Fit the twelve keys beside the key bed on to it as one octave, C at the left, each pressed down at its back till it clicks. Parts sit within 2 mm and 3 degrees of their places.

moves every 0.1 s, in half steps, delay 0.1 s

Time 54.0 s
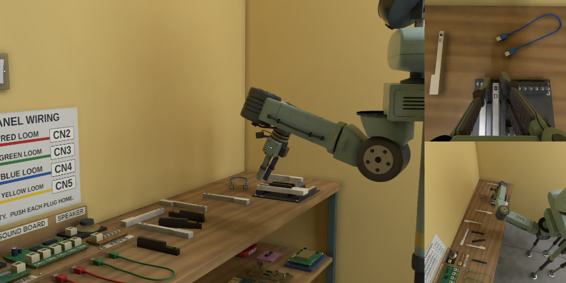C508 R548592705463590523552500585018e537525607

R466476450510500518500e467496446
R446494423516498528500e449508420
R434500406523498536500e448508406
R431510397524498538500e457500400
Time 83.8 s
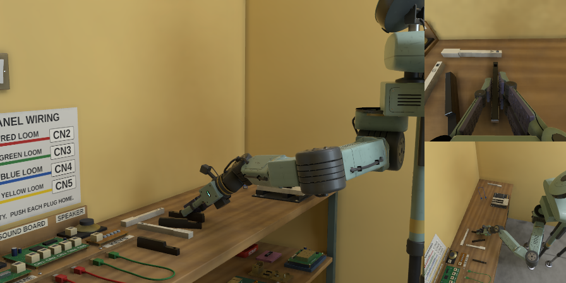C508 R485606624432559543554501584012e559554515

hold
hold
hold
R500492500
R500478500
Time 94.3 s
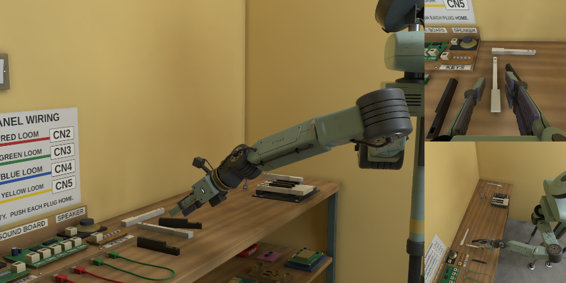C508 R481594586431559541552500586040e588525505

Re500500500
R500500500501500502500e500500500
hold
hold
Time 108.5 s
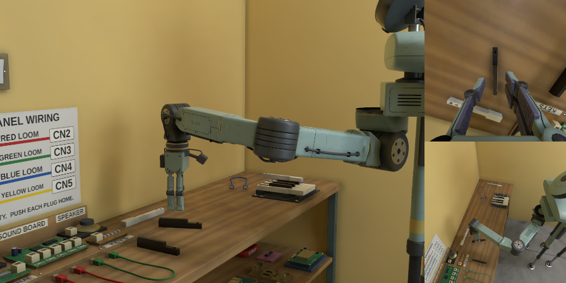C508 R478595605500600500483500402041e539540539

R500528500
R500540500
R502544499
R502538499
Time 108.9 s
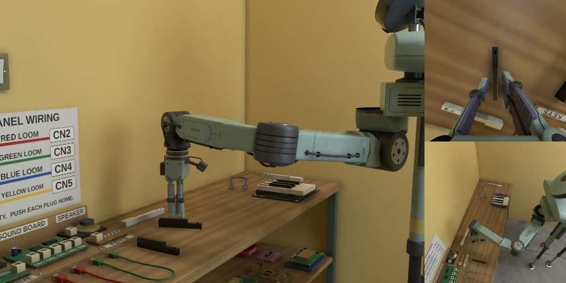C508 R478602605500600500483500402022e538544538

R500524500
R500514500
hold
hold
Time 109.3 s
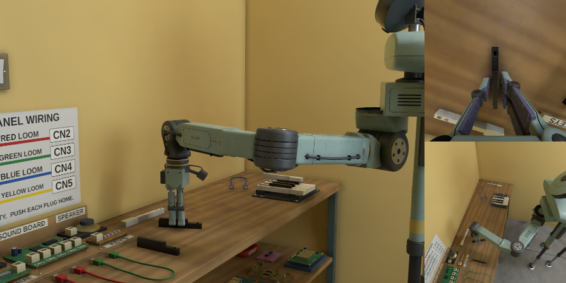C508 R478606605500600500483500402022e538546538

R500498500500500500479
hold
hold
hold
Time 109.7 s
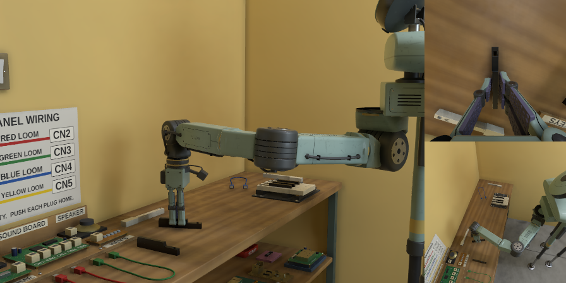C508 R478606605500600500483500402012e538546538

hold
hold
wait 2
R500492500
R500478500
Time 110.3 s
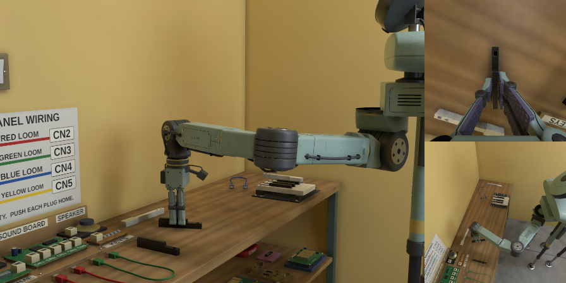C508 R478606605500600500483500402012e538545538

R500452500
R503432503500496500500
R515430518500488500500
R531442536499478498500
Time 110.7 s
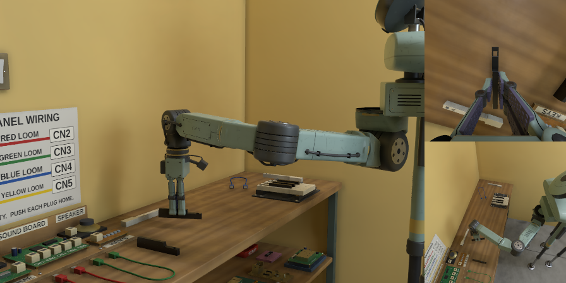C508 R479595606500600500485500401012e539539539

R554464564499460498500
R574486587500444500500
R585498600500434500500
R590500607502428499500
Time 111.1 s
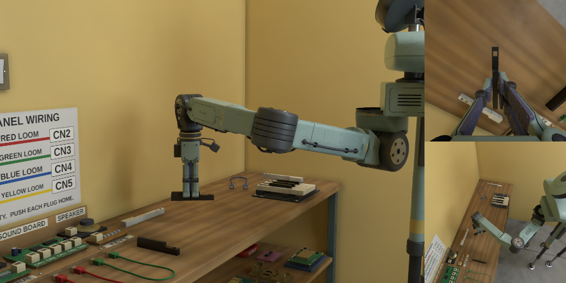C508 R491588621500600499517499401012e537533544

R590502609502426499500
R588502609502428499500e481466568
R586500608501428497500
R584500604501428497500
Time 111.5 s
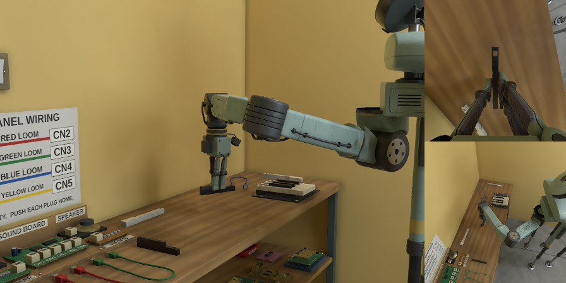C508 R510588644500600499565500424012e532526559

R582500603502428499500e480490583
R584500604500426500500e479502592
R583500600500426500500e486496596
R581500599502426499500e489508597
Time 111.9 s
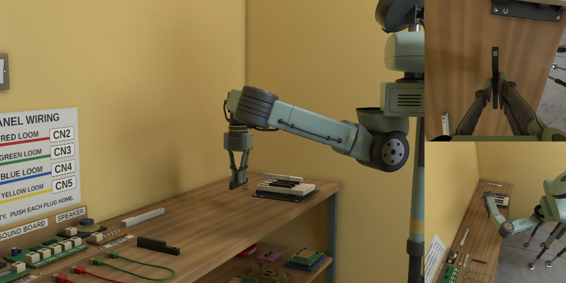C508 R528588666500600499595499469012e529524579

R579500595503428501500e495508597
R579500593502428499500
R581500593500428500500e514492601
R580500591500428500500e516510600
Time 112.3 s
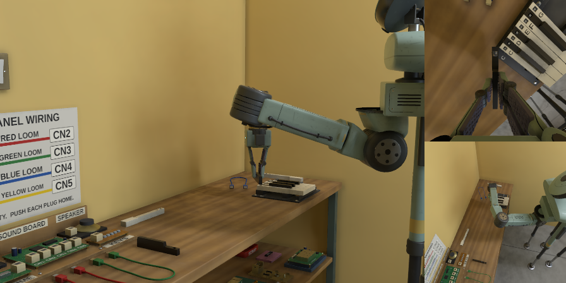C508 R545588687500600499598500522012e530524601

R584502590501426502500e522508602
R580502585503430501500e533494595
R575506578503434501500
R565514566502442499500
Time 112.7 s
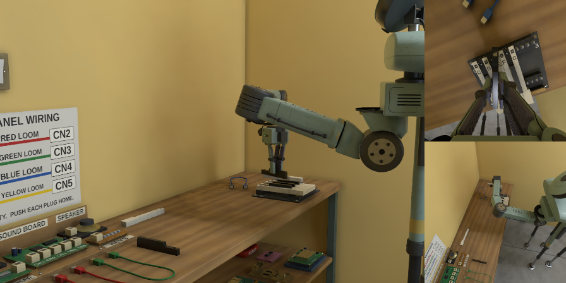C508 R563589706500600499574501568012e536524622

R548518547502458499500
R526518527502476499500
R510512511
R503506503500498500500
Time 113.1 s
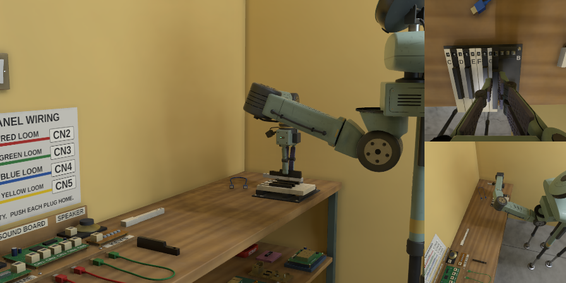C508 R572592714500600500553500585012e540525630

hold
hold
hold
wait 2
R500504500
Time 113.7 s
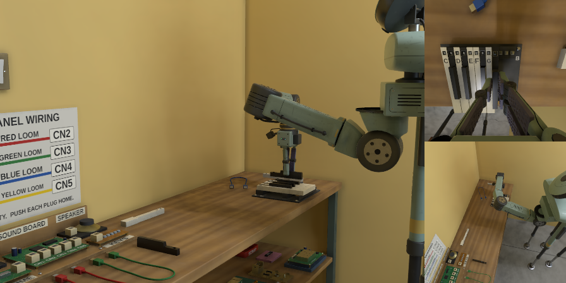C508 R572593715500600500553500585012e540525630

R497508499502498499500
R497512499
R500514500
R500516500
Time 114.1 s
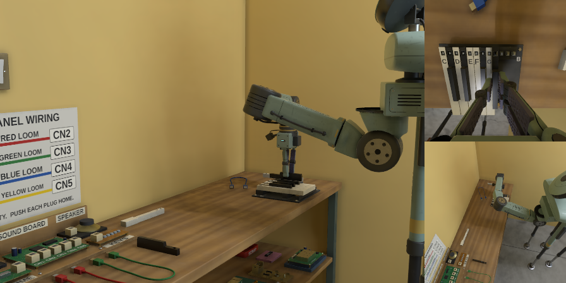C508 R572595714500600500552499585012e539526630

R500516500
R500514500
R500512500
R500510500
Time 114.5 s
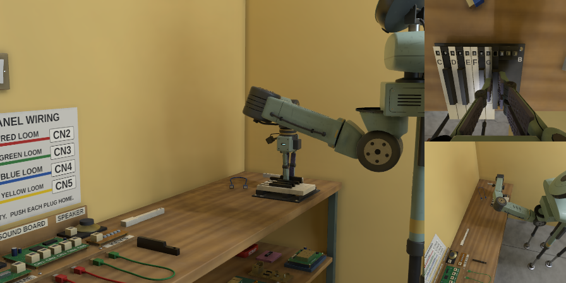C508 R572598714500600500552500585012e539527630

R500508500
R498504501500500500500
hold
hold
R500492500
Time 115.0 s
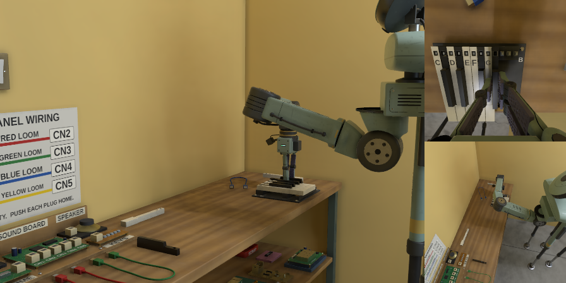C508 R572599714500600501552499585012e539527630

R500480500
R500458500
R498446501
R500462500
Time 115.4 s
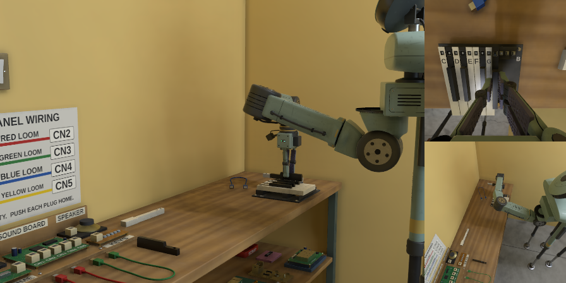C508 R572591714500600501552499585012e540524629

R502486499498502501500
R500508500
R500518500
R500518500
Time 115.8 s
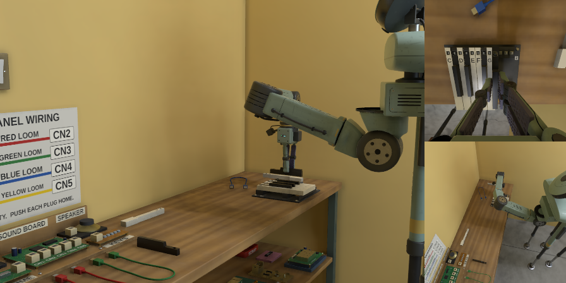C508 R572591714500600500553500585012e540524630

R500512500
hold
hold
hold
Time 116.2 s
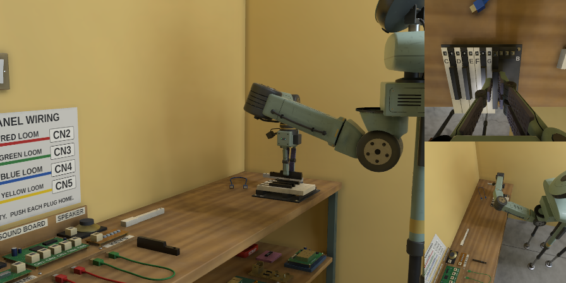C508 R572593714500600500553500585012e540524630

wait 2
R501504502499500498500
R503508501501500497500
R502512499
R500514500
R500516500
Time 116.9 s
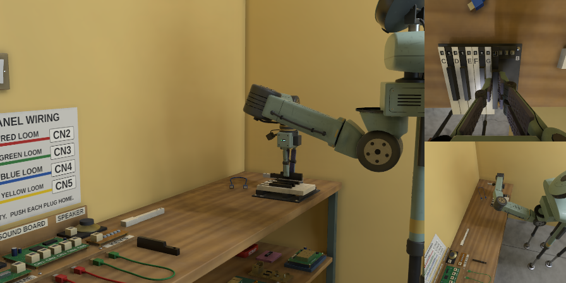C508 R572595714501600501553499585012e539526630

R500516500
R500514500
R500512500
R501510502
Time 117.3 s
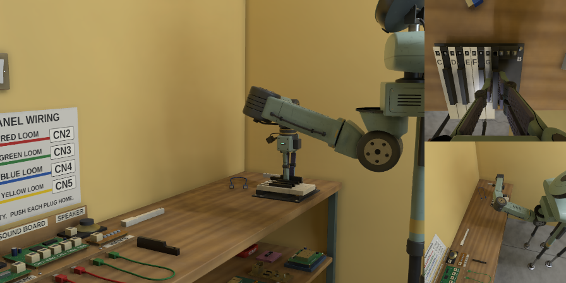C508 R572598714500600501553499585012e539527630

R501508502
hold
hold
R501502502500500500514
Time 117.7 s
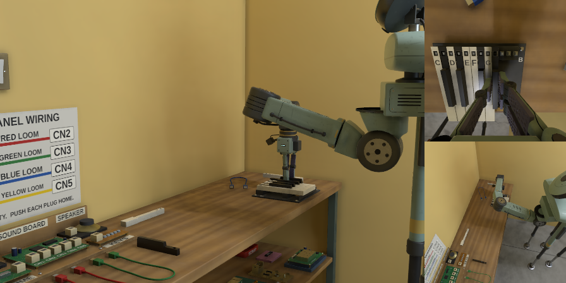C508 R572599714500600500553500585012e539527630

R501502502500500500506
hold
hold
R499498498
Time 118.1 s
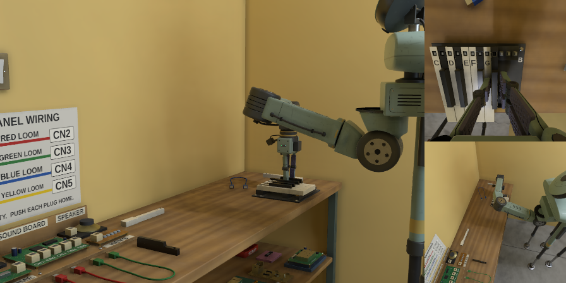C508 R572599715500600500553500585018e539527631

R500492500
R501482502
R499474503503500501500
R492472503504500505500
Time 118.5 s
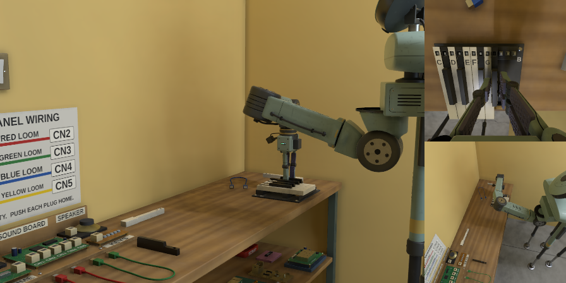C508 R572596715500600501553499585018e540526630

R473480507511500520500e501484489
R454494514517500532500e493498486
R441504518524500540500e491504486
R441508520525500542500e490510489
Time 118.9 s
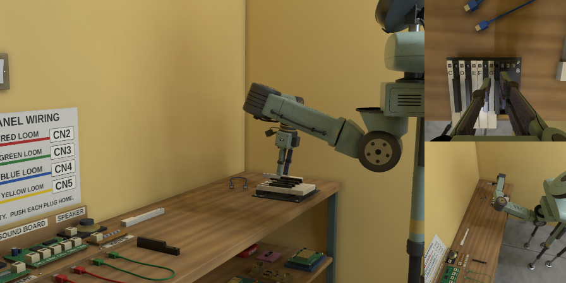C508 R563594717480597513553500585018e539524628

R457506515519500531500e494508494
R475506508510500518500e497502497
R491506503505500509500
R498510501
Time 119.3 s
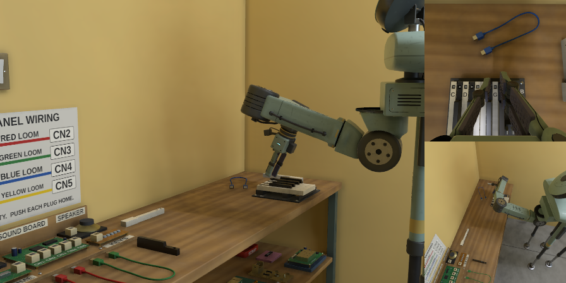C508 R557595720465591522553500585018e538525627

R500514500
R500514500
R500516500
R499518498
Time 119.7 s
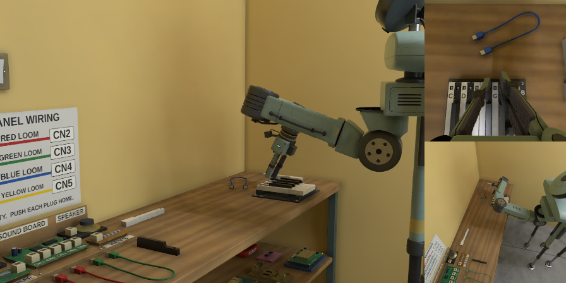C508 R557597720464591522553500585017e538526627

R499520498
R501516497
hold
hold
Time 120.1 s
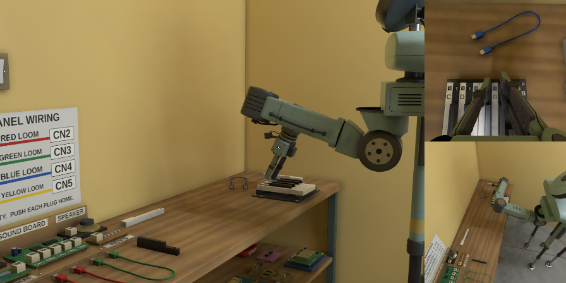C508 R557597720464590523553499585017e537527627

R501508497
R499496498497500499522
R499472496498502501500
R494450496499504503500
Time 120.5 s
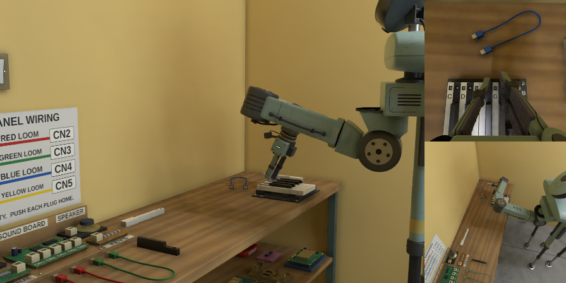C508 R557595719464591523553500585024e537526626

R478454484501514502500e481504464
R455476473503524503500e463526436
R428492457504538505500e452528398
R413496445506550506500e456522371
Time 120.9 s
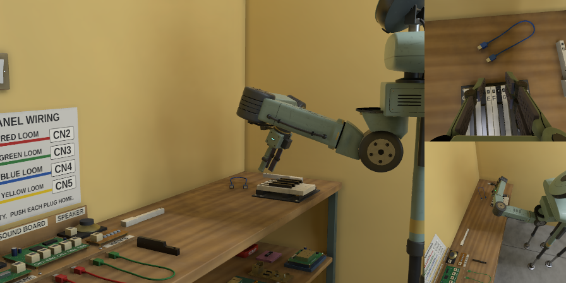C508 R548589714467589530567500574040e531528613

R407498439508554506500
R405500438508554506500
R408500441508552506500
R410500440508552504500
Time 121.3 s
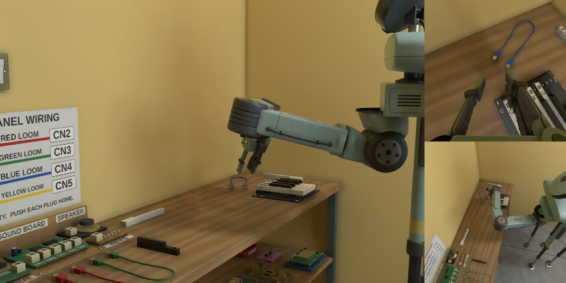C508 R528588701478586547590500543040e526535583

R412500441510552503500
R410500442510550503500
R410502442509550501500
R410500442509550501500
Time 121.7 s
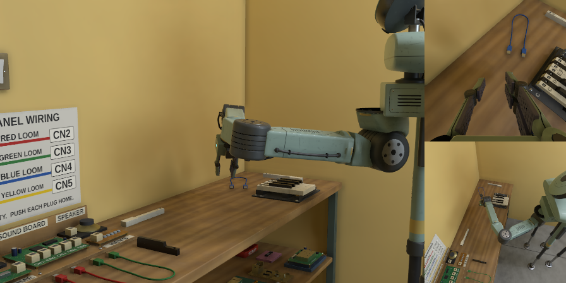C508 R509588688497582557600499507040e526548565

R410500440509552501500
R412500441508550499500
R410500440508550499500
R413502443508550497500
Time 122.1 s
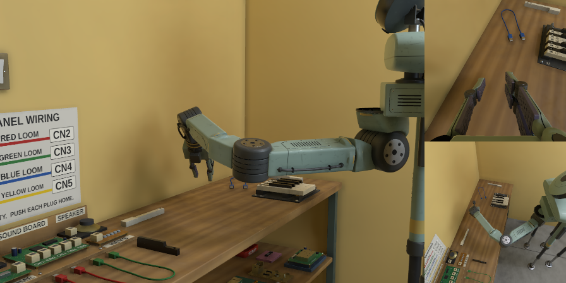C508 R490588675519578560595499470040e526558564

R424502450508544497500
R440502461506534498500
R462500475502522499500
R482498489501512502500
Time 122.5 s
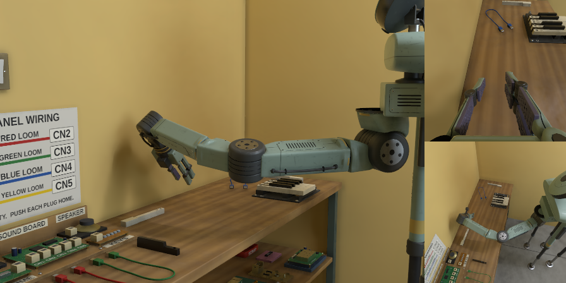C508 R477588666537574557585499447040e524558576

R493498498499506503500
hold
hold
hold
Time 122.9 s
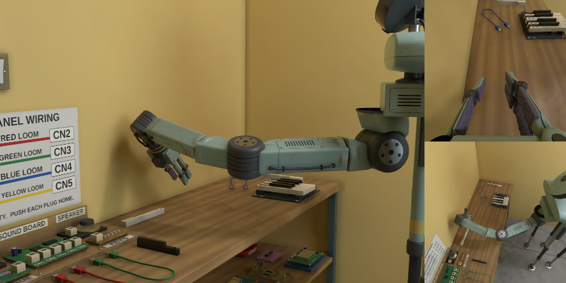C508 R476588666538574556583500444040e524558578

B500502500
B502506500
B504512500
B506518500
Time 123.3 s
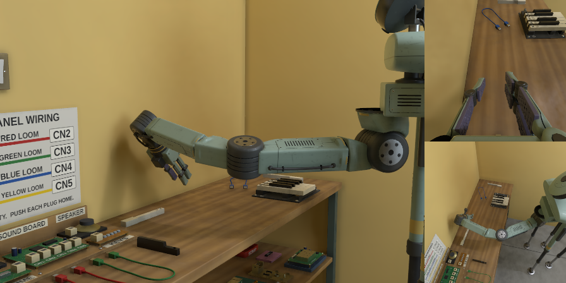C508 R474588664537574555583500444040e523557576

B507524500
B509529500
B511533500
B512537500
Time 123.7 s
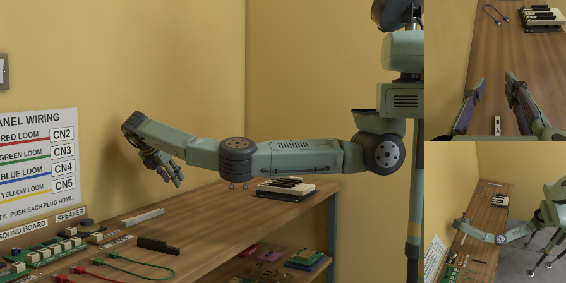C508 R468588653537574555583500444040e516557566

B512540500
B513542500
B513541500
B513541500
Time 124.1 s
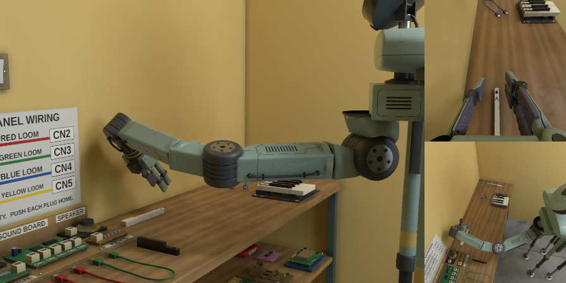C508 R458588637537574555583500444040e506557550

B512539500
B512538500
B511534500
B510531500
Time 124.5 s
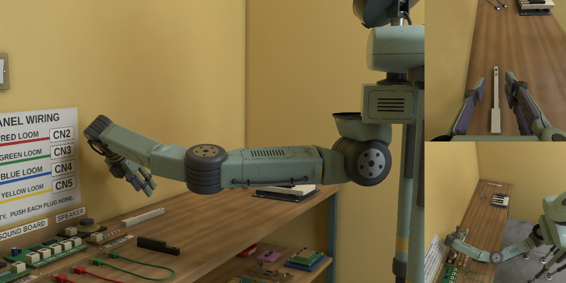C508 R449588623537574556583500444040e497557535

B508526500
B506521500
B504515500
B503509500
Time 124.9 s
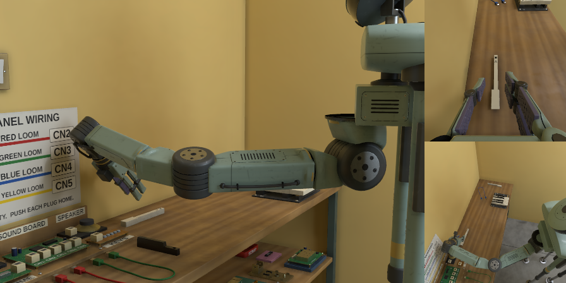C508 R443588615537574556583500444040e492557527

hold
hold
hold
hold
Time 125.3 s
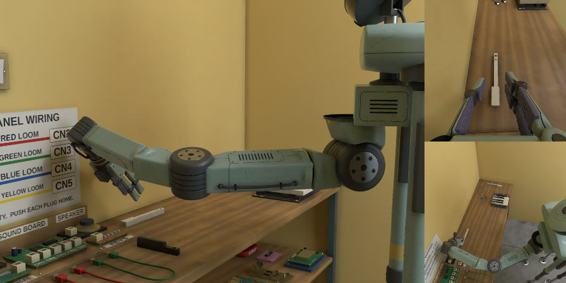C508 R443588614537574555583500444040e491558526

hold
R500506500
R500514500500500500492
R500528500
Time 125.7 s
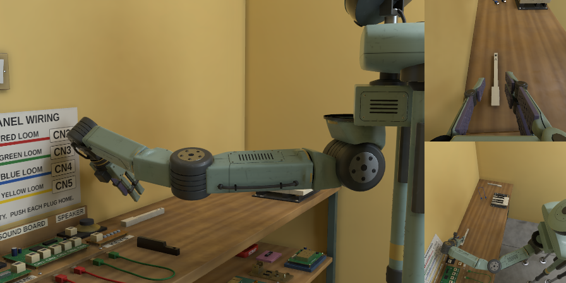C508 R443589614537574555583500444039e491558526

R500540500
R502552499
R501556497
R499550498
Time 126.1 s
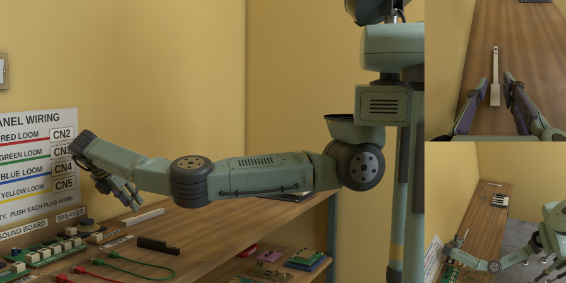C508 R443600614537574555583500444032e492564525

R500540500
R500526500
R500512500
hold
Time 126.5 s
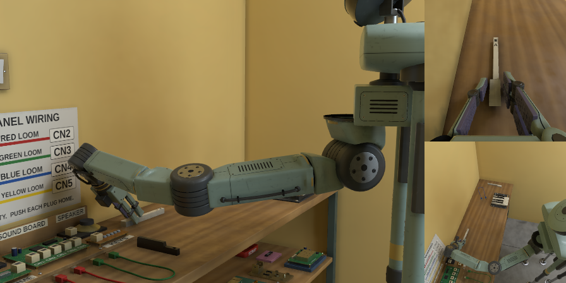C508 R443606614537574556583500444032e492567525

hold
R500500500500500500468
hold
hold
